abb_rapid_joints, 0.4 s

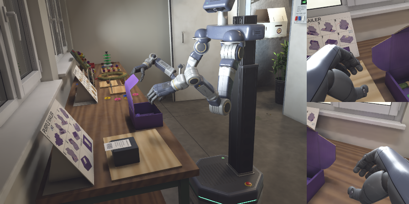R joints 28 33 13 91 53 -93 -18, 539 -304 946, 23 58 -78, 95 5 31, 30, tips 15 24 124, 21 69 125, 4 69 125, -13 70 122, -27 72 109. L joints 35 29 -5 101 51 -87 -2, 536 261 958, 23 -56 -80, -96 -3 -26, 30, tips 15 -24 124, 21 -68 125, 4 -69 125, -13 -70 121, -28 -72 109. Torso joints 529. Base. Camera 797 1503 1346, -19 -93 -30, -97 22 -7
T_ROB_R: MoveAbsJ [27.7,32.7,13.2,90.9,53.1,-93.3,-18.2], vmax, fine, tool0;
T_ROB_R: g_MoveTo 29.9;
T_ROB_R: Set_thumb [15.0,24.4,124.3];
T_ROB_R: Set_index [20.5,69.4,125.4];
T_ROB_R: Set_middle [3.8,69.3,124.9];
T_ROB_R: Set_ring [-12.7,69.6,121.5];
T_ROB_R: Set_little [-27.5,71.9,109.5];
T_ROB_L: MoveAbsJ [34.8,29.4,-5.4,100.9,51.1,-86.7,-1.8], vmax, fine, tool0;
T_ROB_L: g_MoveTo 29.8;
T_ROB_L: Set_thumb [15.5,-23.6,124.0];
T_ROB_L: Set_index [21.3,-67.9,125.2];
T_ROB_L: Set_middle [4.2,-68.9,125.0];
T_ROB_L: Set_ring [-12.8,-69.6,121.3];
T_ROB_L: Set_little [-27.5,-71.8,109.2];
Set_torso [528.8];
Set_base [0.0,0.0,0.0];

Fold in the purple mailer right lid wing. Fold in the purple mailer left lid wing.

T_ROB_R: MoveAbsJ [22.0,37.8,14.1,86.0,50.3,-88.4,0.7], vmax, fine, tool0;
T_ROB_R: g_MoveTo 30.1;
T_ROB_R: Set_thumb [15.2,24.7,124.4];
T_ROB_R: Set_index [20.5,69.5,125.4];
T_ROB_R: Set_middle [3.8,69.3,124.8];
T_ROB_R: Set_ring [-12.7,69.5,121.5];
T_ROB_R: Set_little [-27.5,71.7,109.5];
T_ROB_L: MoveAbsJ [31.3,36.2,-2.4,89.5,54.0,-82.9,9.2], vmax, fine, tool0;
T_ROB_L: Set_thumb [15.0,-23.9,124.4];
T_ROB_L: Set_index [20.8,-68.9,125.3];
T_ROB_L: Set_middle [3.7,-69.3,125.0];
T_ROB_L: Set_ring [-12.8,-69.6,121.4];
T_ROB_L: Set_little [-27.4,-71.7,109.3];
